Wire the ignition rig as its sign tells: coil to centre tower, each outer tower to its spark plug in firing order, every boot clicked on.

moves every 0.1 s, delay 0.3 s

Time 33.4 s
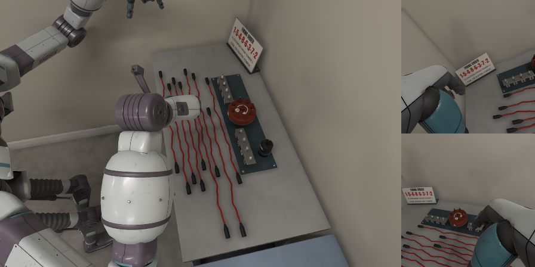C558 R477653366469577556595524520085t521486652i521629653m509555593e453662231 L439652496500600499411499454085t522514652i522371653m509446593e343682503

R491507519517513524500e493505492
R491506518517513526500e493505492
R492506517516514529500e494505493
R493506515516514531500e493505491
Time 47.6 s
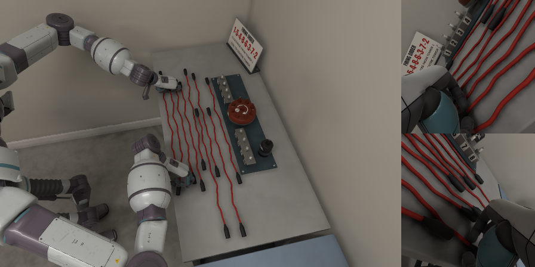C558 R473759340497591459600499491009t524537633i526578634m508555593e459690253 L453759479492591540402501480005t524460633i526423635m509446593e332682506

Rt500505500i500497501 Lt500495500i501505500
Ri501496501
Rt500503500 Lt500496500i501505500
Rt500502500i501496500 Lt500497500i501505500
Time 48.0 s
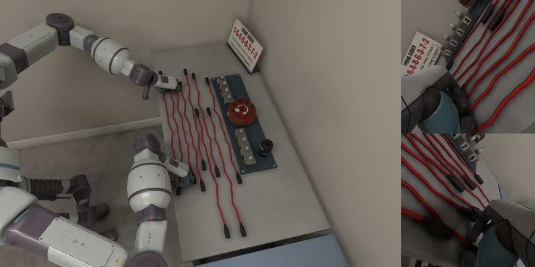C558 R473759340497591459600499491006t524540633i526577635m509555593e459690253 L453759479492591540402501480002t524458633i526425636m509446593e332682506

Rt500502500i500496500 Lt500498498i500504498
Rt500503500i500496501 Lt502488493i503514492m500500497
Rt500503500i500501501 Lt503479488i504521487m500501496
Rt501506497i501494498m500500498 Lt504477486i505523485m500500496
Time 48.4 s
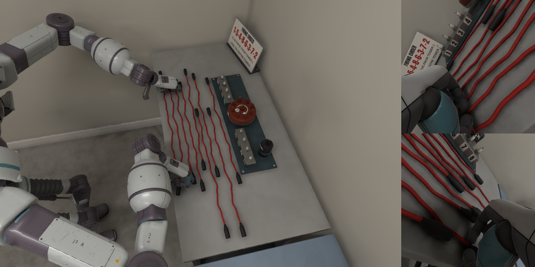C558 R473759340497591459600499491001t524543633i527574634m509555593e459690253 L453759479492591540402501479000t524455634i527427636m509446593e332682506

Rt502515491i503486492m500499496 Lm500500496
Rt503522486i504478486 Lt504478487m500500496
Rt503522487i504478487m500500496 Lm500500496
Rt503521489i503479488m500500496 Li505522486m500500496
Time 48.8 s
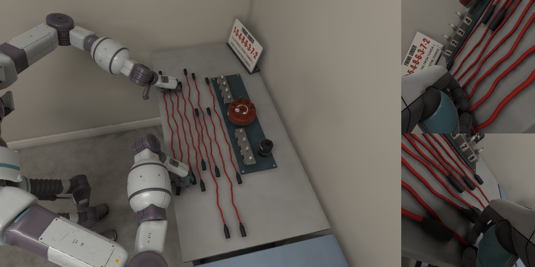C558 R473759340497591459600499491000t525545632i528572634m509554591e459690253 L453759479493591540402501480000t524453632i527429635m509446588e332683506

Rm500500496
Rt504521488m500500496 Lm500500496
Rt504522488i504479487m500500496 L499502501500500501500
hold
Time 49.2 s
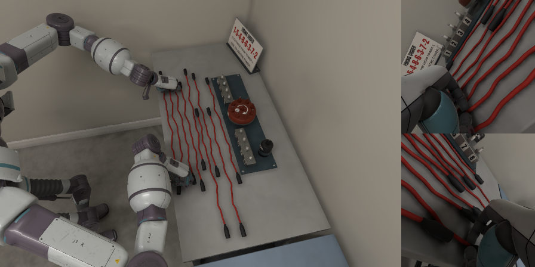C558 R473759340497591459600499491000t524547631i528571634m509554586e459690253 L453759479493591540402501480000t524453632i527429635m509446583e332683506

Rm500500496 Lm500499498
hold
hold
R500497499503499499500t504518490i504481490m500502499 L499499501498501499500t503481490i504520489m500499500
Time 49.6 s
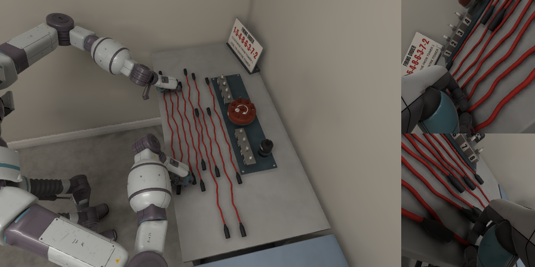C558 R473759340497591459600499491000t524547631i527571634m509554582e459690253 L453759479492591540402501480000t524453632i527429635m509446580e332682506

R500492499506498498500t503516492i503483491 L500494501494501497500t503484491i504518490
R502483498511495495500t503514494i503486493m500501499 L501488501489503493500t503485492i503517491
R505477497516491493500t502511496i501489495m500501498 L504482500485505490500t503487493i503514492m500500499
R508475496519489492500t502507497i499492496 L506479500483507488500t502489495i502512494e470491507
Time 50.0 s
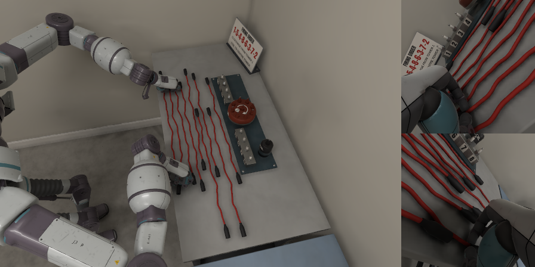C558 R473758340498593463600498492000t524546632i528571634m509556579e458689250 L453758479495593537402502481000t524453632i527429635m509444579e330682507

R509477496519487491500t502509496i500491495 L509479499482507487500t502488494i500513493e473492506
R512479496519487491500t503510495i502489495m500500501 L512482498483506487500t502487493i501514492e478495504
R514481496520487490500t503512495i502488494m500499501 L513485497483506487500m500500501
R517481497521490490500t503513494i502487493 L515485496482505487500
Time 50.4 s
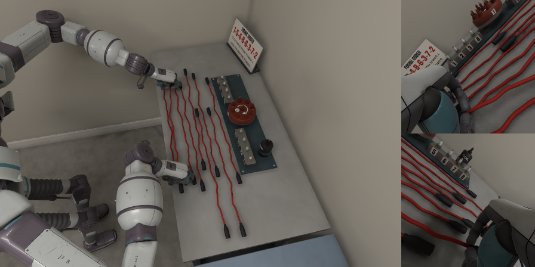C558 R477749340512598486599488505000t523546633i527571635m509557577e451682233 L456751478512598515402514487000t524453633i528429636m509444578e319679509

R518483498522492490500t503514493 L516486493482503487500
R521483500522496490500 L519486490481500487500
R523484502523500491500 L521487488480497487500
R525485505524503493500 L522489485480493488500
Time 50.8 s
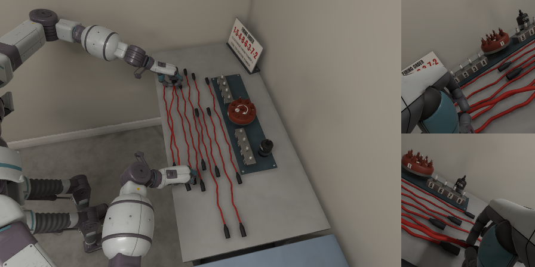C558 R483742341524596512596474513000t523546633i527571635m509556578e441676219 L462745476528596493404527489000t523453633i527429636m509444579e314679510

R526486506524506494500e496500496 L522490482480491490500
R527487508523508495500e503506504 L522491478480489492500
R528488509523510496500e507512509 L522491477481488493500
R527491512522511498500t503513494e511516514 L522493475481487494500
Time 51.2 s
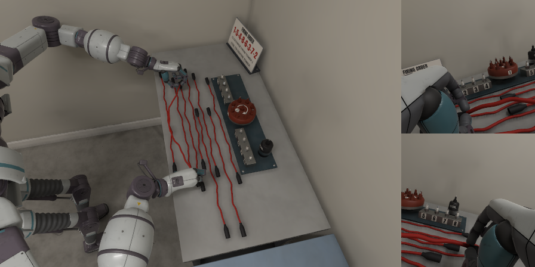C558 R493735343535584541592461502000t523546633i527571635m509556578e433673210 L472739469545585471411538474000t523453633i527430636m509444579e314686508

R527491514522512499500e514518517 L522493475481486495500
R527492516521512500500e516520521 L521494473480485497500e516553469
R526494517521512501500e517522524 L519495472480485498500e518552465
R526493519521513502500 L518494470481485498500e520551461
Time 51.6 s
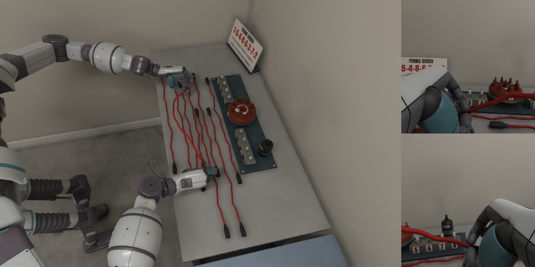C558 R505729348545566560589461476000t523546633i527571635m509556578e435676213 L481735459558570458421535449000t523453633i527430636m509444579e318705501

R524495521520513503500 L517496468481485498500e521550457
R526495526520513504500 L515496466480486497500
R528496532520512504500e514544543 L513497465480487497500
R531497540519512504500e508560551 L510499465481487496500
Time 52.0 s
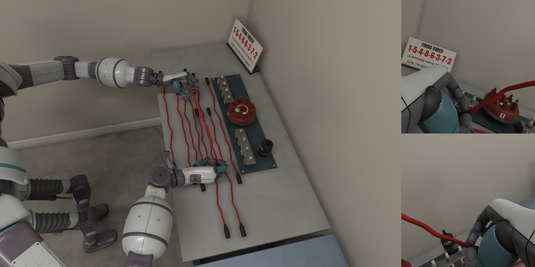C558 R517725358556546569582477448000t523546633i527571635m509556578e444687226 L491732446570554453437517424000t523453633i527430636m509444579e327730484

R533500545518511504500e502569561 L507500465482488494500
R534500548516510504500e500564569 L503500468484489493500
R533503548514510504500e504547570 L500500471486490494500
R531504542509507503500e503533562 L499500480491492496500
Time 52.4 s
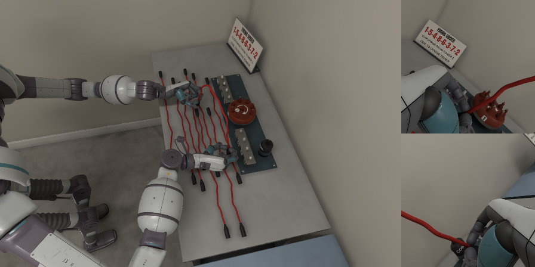C558 R530723373565531570574499432000t523546633i527571635m509556578e448709246 L496730432581536454451497413000t523453633i527430636m509444579e334748462

R528506532e497529550 L500500490496496498500
R523506521501501500500e491527537 Lt502489495i502511494
R516507515e490523529 Lt502493497i501508496m500500499
R509504509e493515518 Lt502494498i501507497
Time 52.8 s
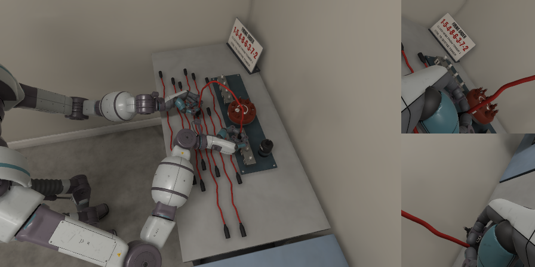C558 R544725390570524567567512426000t523546633i527571635m509556578e447725271 L496730424588525459461488409000t523453633i527430636m509444579e335758446

R503502503e496507508
hold
Rt503509496i502491495 Lm500500501
Rt502506498i501494497
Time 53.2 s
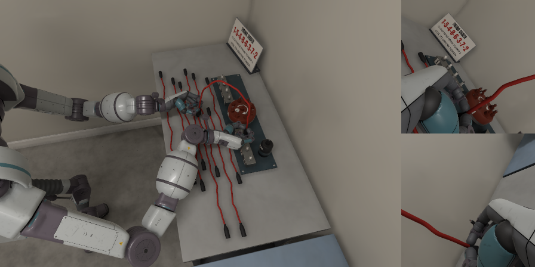C558 R548727394570524567567512426000t523546633i527571635m509556578e444731279 L496730424588524459460488409000t523454633i527429636m509444578e335758445

hold
hold
hold
R503504501498500506500e498505507
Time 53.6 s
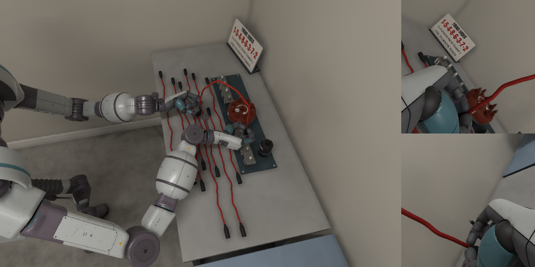C558 R548727394570524567567512426000t523545633i527571636m509556578e444731279 L496730424588524459460488409000t523454633i527429636m509444579e335758445

R505508501497501510500e496508514
R503509501498501508500t502507497i501493497e496507511
R501508500
R500508500
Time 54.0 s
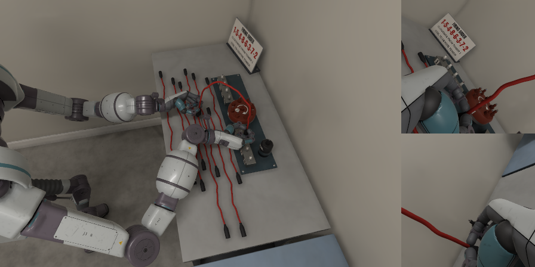C558 R549728394569529567566514426000t523545633i527571636m509556578e444732280 L496730424588524459460488409000t523454633i527429636m509444579e335758445

R500508500
hold
hold
hold
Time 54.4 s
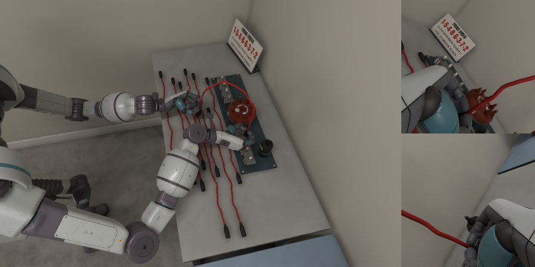C558 R549732394568532566565516425000t523545633i527571636m509556578e442735283 L496730424588524459460488409000t523454633i527429636m509444579e335758445

hold
hold
hold
R500501500
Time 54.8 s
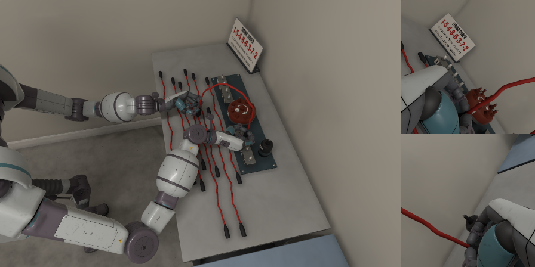C558 R549733394568532566565516425000t523545633i527571636m509556578e442735283 L496730424588524459460488409000t523454633i527429636m509444579e335758445

R499506499t503510496i502490495m500500501
R498512498t503512495i503489494
R497515497i502488494
R497515497t503513494i502487493
R498518498t503515492i502485491
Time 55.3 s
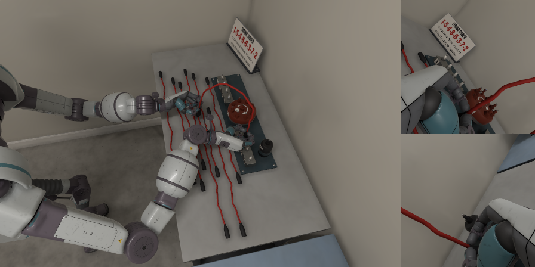C558 R549735394568532566565516425000t523546633i528571636m509556579e441736282 L496730424588524459460488409000t523454633i527429636m509444579e335758445

R499521500t503518490i503483489
R499520500t502520489i502481488e492509502
Rt502522487i502479486
Rt503525486i504477485
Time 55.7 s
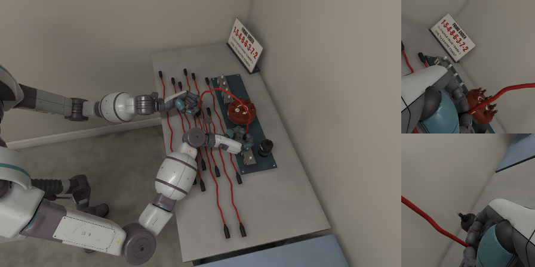C558 R548737393568532566565516425000t525546633i529571636m509556579e440737282 L496729424588524459460488409000t523454633i527429636m509444579e335758445

R499516499500500502500
hold
Ri504477484
hold
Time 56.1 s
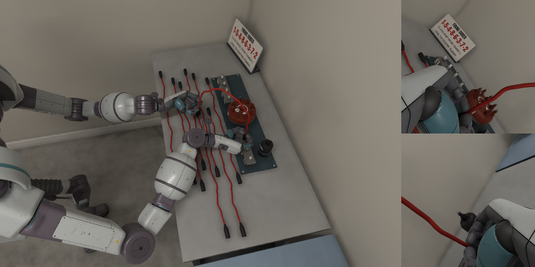C558 R548738393568531566565516426000t525546633i528571636m509556579e439738283 L496729424588524459460488409000t523454633i527429636m509444579e335758445

hold
hold
hold
R499512499t503522487i503478486
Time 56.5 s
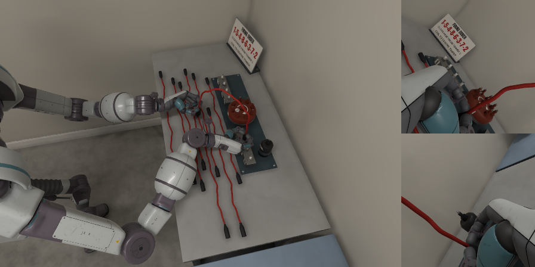C558 R548738393568531566565516426000t525546633i528571636m509556579e439738282 L496729424588524459460488409000t523454633i527429636m509444579e335758445

R499507499t502512493i502488492m500499505
R499503499t500498499i499502498m500501509
R499499499t499493501i498508500m500499512 L501499501
R499498498t499492501i498508500m500498507 L502490505
R498498496i498506500m500499506 L506480511
R493497491t500498500i499502500m500501505 L517475521t502493497e519484518
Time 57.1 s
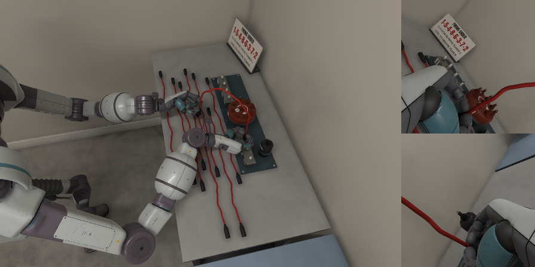C558 R548738394568533566565516426000t525545632i528573635m509555585e439738283 L496730424588524459460488409000t523454633i527429636m509444579e335758445

R486495486i499499500m500501503e496499480 L529477530e527478521
R478491479500499499500m500501500e493499470 L541482531e535476516
R471489474500498498500i500499500e488499462 L548488525t502492496i502508495e540477507
R469491472501496496500e480504459 L554494515t502491496i502510495e544480497
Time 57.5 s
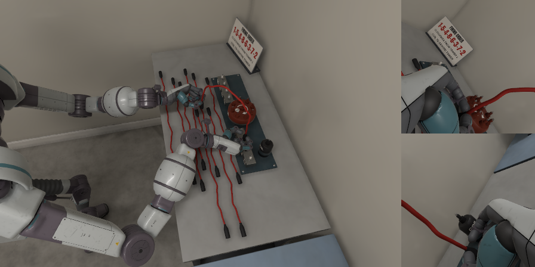C558 R546736391568532566564516425008t524538633i526580635m509554594e438739281 L501722430588524459460488409000t523454633i527429636m509444579e339755449

R470493473502494494500e472511462 L556497508501499500500t502489495i502511494e546480489
R476496479502494495500e474511469 L558501500t502488494i502512493e548481483
R482497486501496496500e482505477 L558502496t503487493i503513492e548480479
R491498493 L558504492t503486493i503514492e548478475
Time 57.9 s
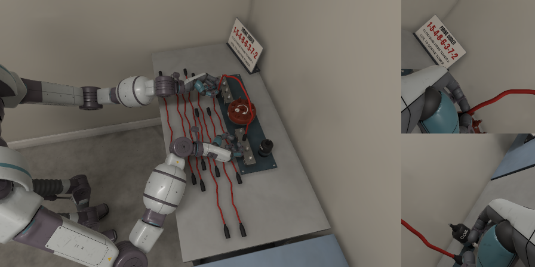C558 R533732379566528570569514429008t524538633i526578635m509554593e431740263 L524717440588524458460488409000t523454633i527429636m509444579e360743452

L556504489e546476473
L547504488e539479474
L537503489e531482477
L527503491e523486481
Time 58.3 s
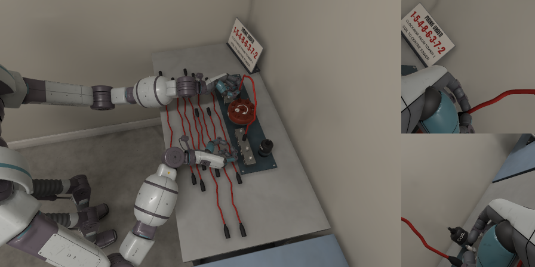C558 R528730376564526572572512432008t524538633i526578635m509554593e426741257 L548718438588524458460488409000t524453633i528430636m509444579e380734444

L519502493e516489486
L510503496
L503502499t502488494i501512493
Lt501492497i500508496m500500499
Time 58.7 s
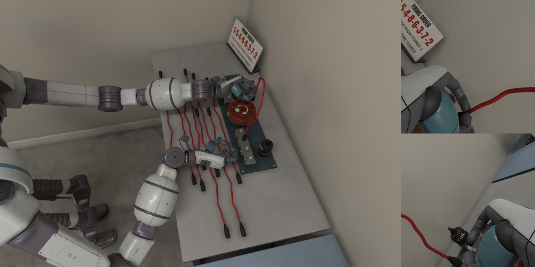C558 R528730376564525572572512432008t524538633i526578635m509554593e426741257 L560719435588524459460488409000t524453633i528430636m509444579e390727437

Lt502494498i501507497
hold
hold
hold
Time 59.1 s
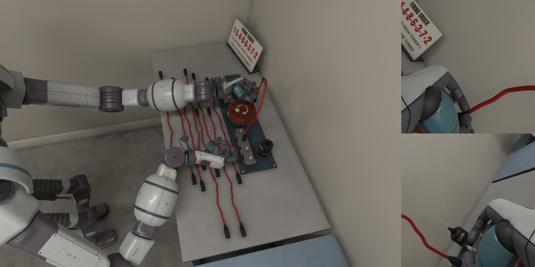C558 R528730376564525572572512432008t524538633i526578635m509554593e426741257 L561719435588524459461488409000t523454633i527429636m509444578e391726436

hold
hold
hold
L499502500498500501500
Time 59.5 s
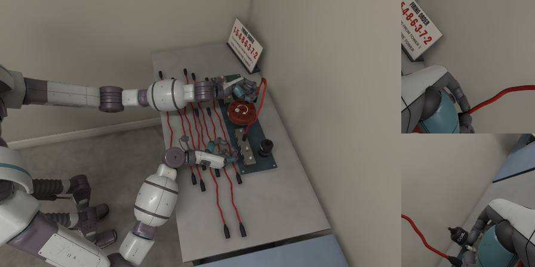C558 R528730376564525572572512432008t524538633i526578635m509554593e426741257 L561719435588524459461488409000t523454633i528429636m509444578e391726436

L498505500496500502500
L498507501
L499508501
L500508500
L500508499
